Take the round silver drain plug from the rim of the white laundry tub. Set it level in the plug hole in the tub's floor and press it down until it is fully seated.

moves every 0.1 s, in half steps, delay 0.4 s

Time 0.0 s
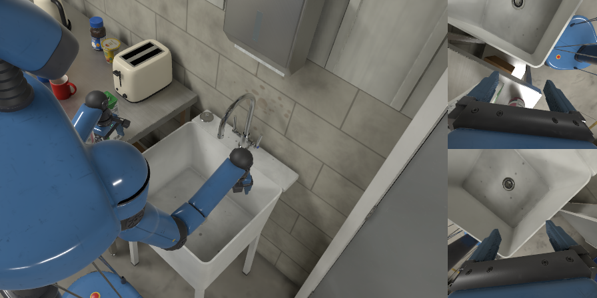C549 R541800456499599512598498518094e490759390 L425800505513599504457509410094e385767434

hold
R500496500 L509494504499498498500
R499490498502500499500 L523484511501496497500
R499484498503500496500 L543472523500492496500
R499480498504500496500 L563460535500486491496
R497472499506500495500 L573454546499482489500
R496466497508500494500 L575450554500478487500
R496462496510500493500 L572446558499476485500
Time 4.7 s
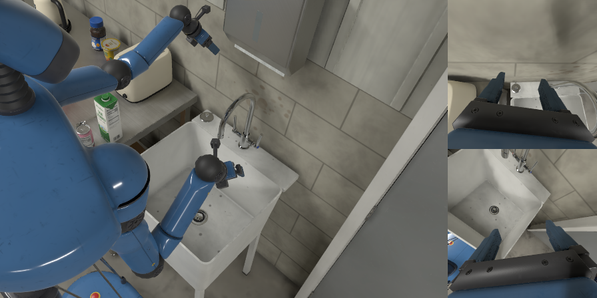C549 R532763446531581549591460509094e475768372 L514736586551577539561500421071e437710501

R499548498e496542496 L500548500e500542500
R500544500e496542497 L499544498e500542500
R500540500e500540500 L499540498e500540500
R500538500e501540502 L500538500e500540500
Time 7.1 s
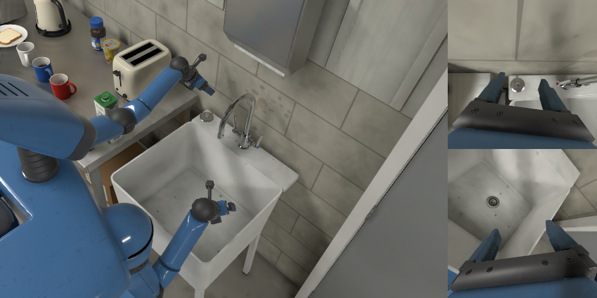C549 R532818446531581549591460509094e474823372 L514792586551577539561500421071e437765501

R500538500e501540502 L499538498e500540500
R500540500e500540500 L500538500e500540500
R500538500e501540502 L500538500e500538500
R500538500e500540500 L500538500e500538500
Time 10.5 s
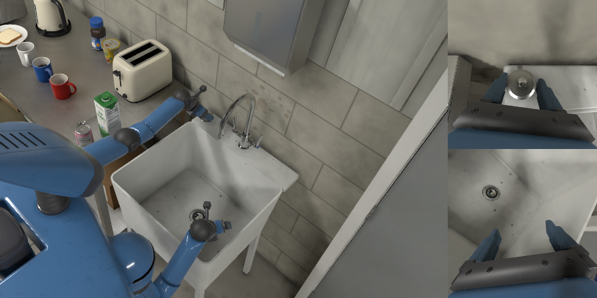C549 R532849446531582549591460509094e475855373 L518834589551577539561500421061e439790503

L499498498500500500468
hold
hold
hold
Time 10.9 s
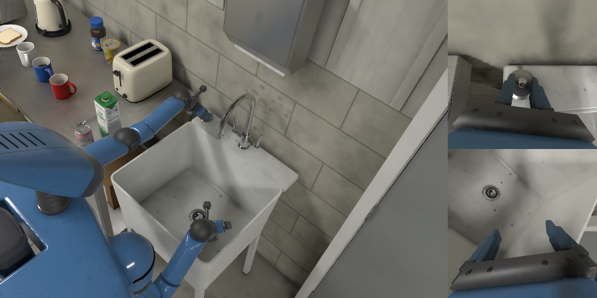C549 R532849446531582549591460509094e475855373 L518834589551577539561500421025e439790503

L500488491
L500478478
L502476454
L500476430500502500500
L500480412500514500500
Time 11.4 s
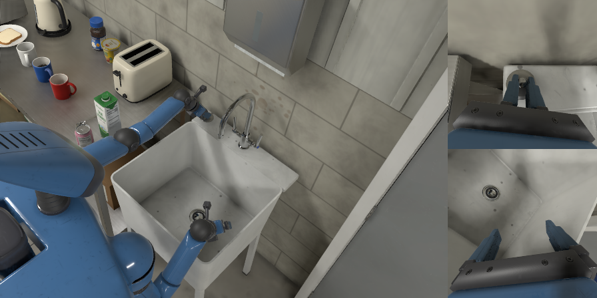C549 R532849446531582549591460509094e475855373 L517833589551577539561500421019e439791503

L503488404500526500500
L507496407500534500500
L508502415498536501500
L512512422498536501500
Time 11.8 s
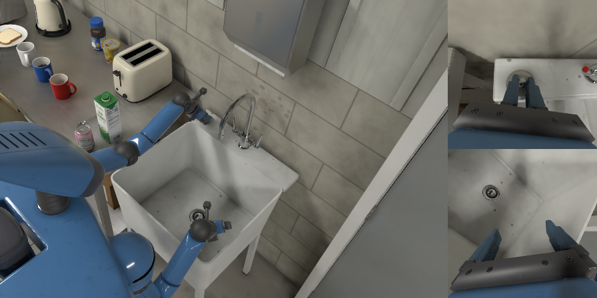C549 R532849446531582549591460509094e475855373 L518828577552577538559500419019e438804497

L516520429500538500500
L518528437499538498500
L518536446497536499500
L518542455500536500500
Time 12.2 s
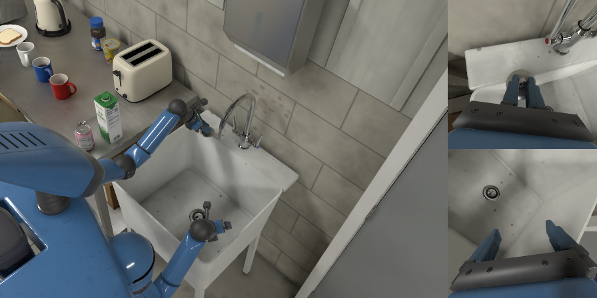C549 R532849446531582549591460509094e475855372 L519828557559577524538500407019e436816490

L516548461500536500500
L513550464500536500500
L511550468500536500500
L506552468500536500500
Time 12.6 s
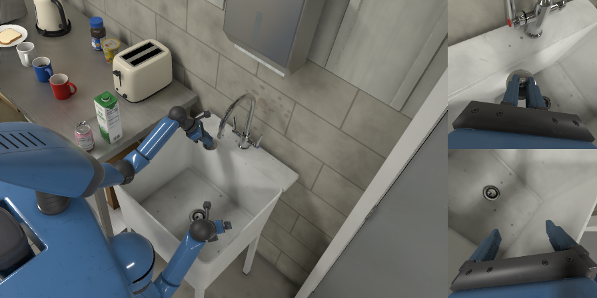C549 R532849446531581549591460509094e475855373 L523835544564577507510500401019e435820486

L501552466500534500500
L497552463500534500500
L494552462500536500500
L493552461500536500500
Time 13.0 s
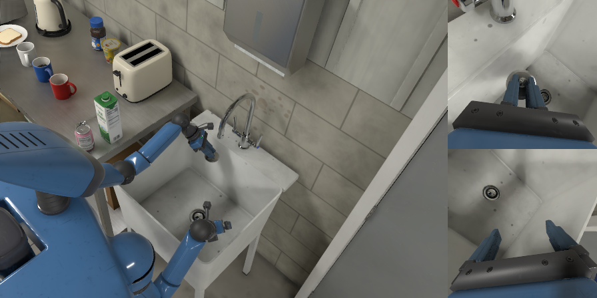C549 R532849446531581549591460509094e475855372 L526846536563577489482500402019e435820486

L493554461500536500500
L492558457500534500500
L491560455500534500500
L493558456500532500500
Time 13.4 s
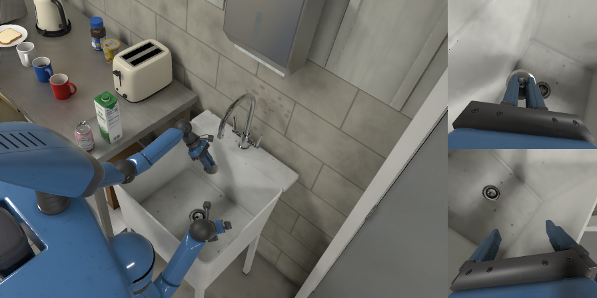C549 R532849446531582549591460509094e475855372 L525859528558577472456500410019e436819486

L495554460500526500500
L495558460500522500500
L493572454501514502500
L490582449
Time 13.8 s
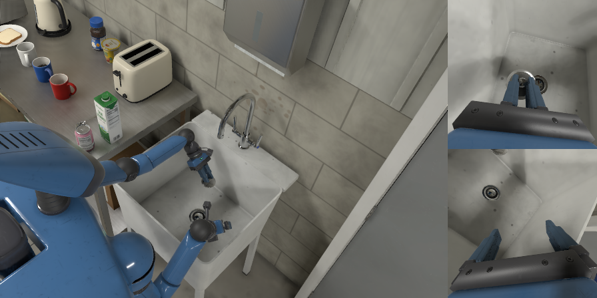C549 R532849446531582549591460509094e475855372 L524872518549576457434500425019e438816487

L484588447
L483582453e497524481
L480572461e498514487
L480556470
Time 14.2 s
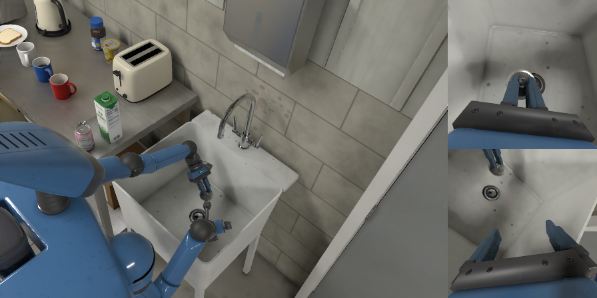C549 R532849446531582549591460509094e475855372 L522889506542577451424500435019e443811486

L481538480
L487522488e492514493
L493512495e501496502
L496506497e505488506
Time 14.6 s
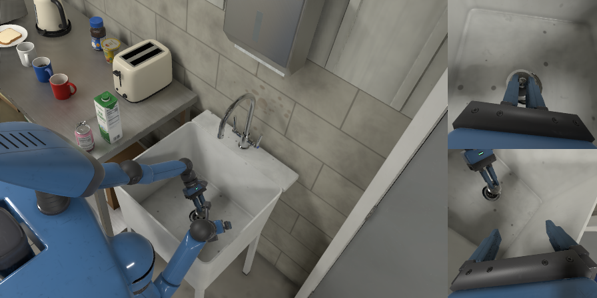C549 R532849446531582549591460509094e475855372 L518904498542577451424500435019e443815483

R500500500
hold
hold
hold
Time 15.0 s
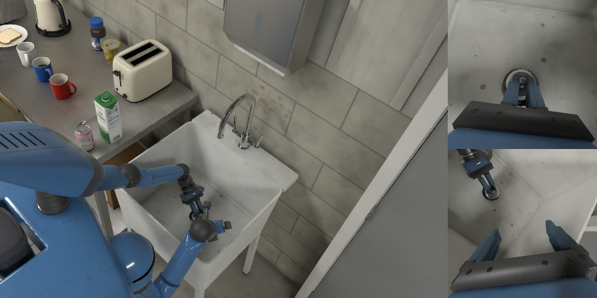C549 R532849446531581549591460509094e475855372 L516909496542577451424500435019e441818481

hold
L498500501
L498502501e493508495
L498504501500498500500e495506498
L496504502e499498503
Le502496504
hold
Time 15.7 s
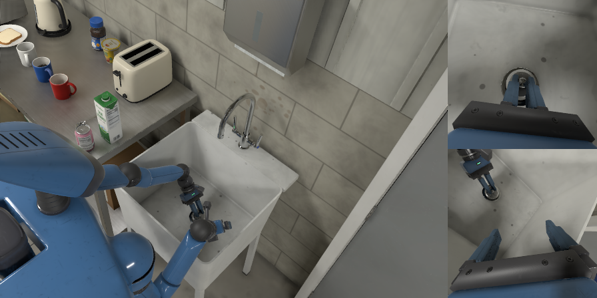C549 R532849446531582549591460509094e475855372 L516909496542577452424500435019e442817482

hold
hold
R500500500
R500508500e500508500 L500508500e500508500
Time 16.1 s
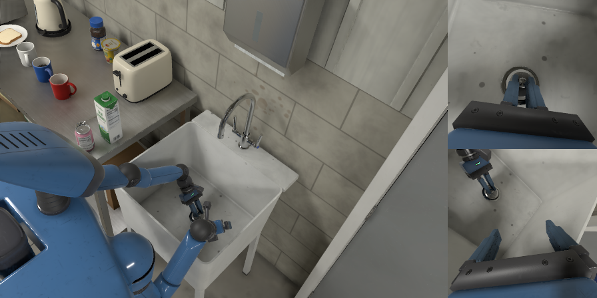C549 R532849446531582549591460509094e475855373 L515910496542577452425500434019e441818482

R500520500e500518500 L500520500e500520500
R500522500e500524500 L500524500e500524500
R500514500e500516500 L499522498e499518498
hold
hold
